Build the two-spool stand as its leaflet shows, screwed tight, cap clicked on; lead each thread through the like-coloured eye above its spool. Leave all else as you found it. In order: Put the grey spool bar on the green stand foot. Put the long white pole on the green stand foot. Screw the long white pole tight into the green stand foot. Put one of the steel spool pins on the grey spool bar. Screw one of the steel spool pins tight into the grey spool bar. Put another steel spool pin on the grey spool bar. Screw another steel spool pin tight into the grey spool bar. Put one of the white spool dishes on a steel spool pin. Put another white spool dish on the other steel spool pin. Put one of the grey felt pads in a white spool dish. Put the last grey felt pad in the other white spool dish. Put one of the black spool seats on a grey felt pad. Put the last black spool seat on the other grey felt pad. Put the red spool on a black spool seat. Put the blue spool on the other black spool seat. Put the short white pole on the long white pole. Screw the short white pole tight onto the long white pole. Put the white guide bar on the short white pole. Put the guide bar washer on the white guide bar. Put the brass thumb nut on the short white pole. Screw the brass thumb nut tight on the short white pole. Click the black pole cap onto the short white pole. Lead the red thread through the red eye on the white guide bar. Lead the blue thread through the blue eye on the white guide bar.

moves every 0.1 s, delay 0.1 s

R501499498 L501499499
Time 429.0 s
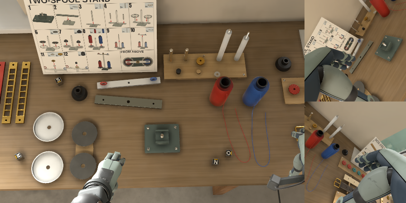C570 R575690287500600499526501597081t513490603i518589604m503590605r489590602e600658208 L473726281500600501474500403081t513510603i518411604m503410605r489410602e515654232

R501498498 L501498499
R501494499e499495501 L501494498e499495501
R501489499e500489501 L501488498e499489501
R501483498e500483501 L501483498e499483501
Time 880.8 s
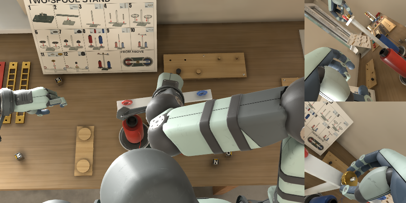C570 R505694323501600499525500597023t512521604i520556606m504557605r491536547e548606284 L433716325542590511412543479023t514486591i514436591m505464562r492466555e379672251

R502500499500499500500
R502500499500484500500t501499500i500501500m500501500
R501500498500462500500t501499500i500501500m500502500
R502499498500448501500t500495500i500505500m500505500r500500501e563509518
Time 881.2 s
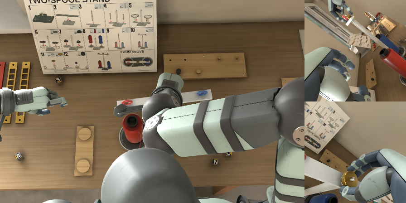C570 R505694323501600499511501599026t513519605i521558606m504559605r491536547e556605285 L433716325542590511412543479023t514486591i514436591m505464562r492466555e379672251

R503499499500446501500t500496500m501505500r500499504
R503500500500446501500t500498500m501503500r501497505
R501500500500445500500i499501500m501500500r501498506
R500499500501445500500r501499505
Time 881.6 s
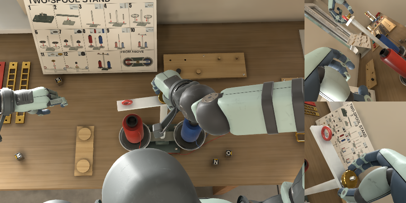C570 R505694323500600499437501578034t513516605i521562606m505563606r491534551e584616293 L434715325541590511412543479023t514486591i514436591m505464562r492466555e379671251

R500498499501444500500e534534516
R501499499501443500500r500500502
R502500499500442500500
R502500500500442500500
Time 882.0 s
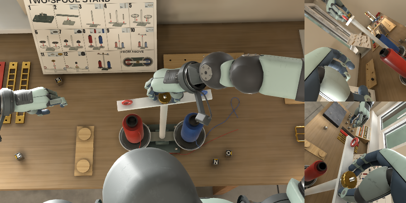C570 R505694323501600499402501517033t513516605i520562606m505562605r492534555e592625298 L434716325541590511412543479023t514486591i514436591m505464562r492466555e379672250

R501500499500442500500
R500500498500442500500
R500500498500442500500
R501499498500442500500t500503500i500496500m500496500
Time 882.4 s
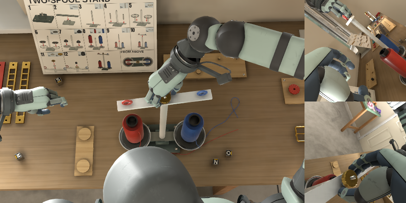C570 R505694323501600499421500438033t513516605i520562606m505562605r492534555e580625304 L434716325541590511412543479023t514486591i514436591m505464562r492466555e379672250

R501500497500443500500t500505500i500494500m500495500
R502500497500454500500t500505500i500494500m500495500
R502499498500476500500t500505500i500499500m500494500
R503499499t500501500i500498500m500499500
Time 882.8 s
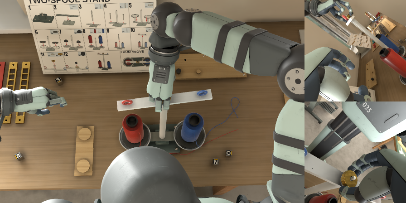C570 R504694323501600499488500401026t513519605i520558606m505558606r492534555e555619302 L433716325542590511412543479023t514486591i514436591m505464562r492466555e379672250

Rt500508498i500494498m500497498
R502500499500500500500t500516496i499490498m499493497r500500498
Rt501515496i499492498
Rm500492497r500500497
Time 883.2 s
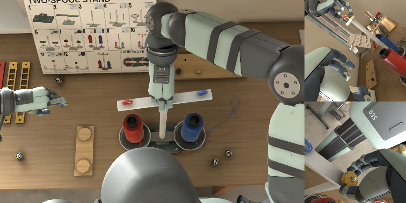C570 R505694323500600499495499400023t513521604i520556605m505558605r492534555e553618302 L434715325541590511412543479023t514486591i514436591m505464562r492466555e379672251

Rt501514496i499493498
Rt501515496r500500498
R501499499500510500500r500500498
R501499499500532500500t501516495i499492497m499492497r500500498
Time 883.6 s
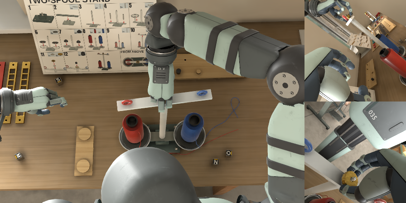C570 R505694323501600499495499400022t513521604i520556606m505557605r492534552e552619302 L434716325541590511412543479023t514486591i514436591m505464562r492466555e379672251

R502499499500550501500t501517495m499491497r500500498e562517513
R502499499500557501500t500519494i498491497r500500498
R502499499500558500500r500501498
R501498499500558500500m500490496
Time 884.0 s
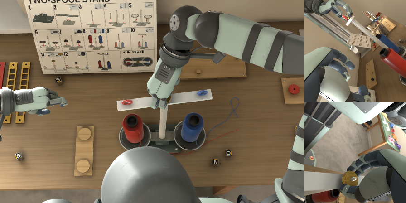C570 R505694323500600499438500421022t513522604i520556605m505557605r492534549e574624305 L434715325541590511412543479023t514486591i514436591m505464562r492466555e379671251

R500498500500557500500t502517495e541510488
R500498500500557500500
R501498500500558500500t502518494r499501499
R501498500501558501500
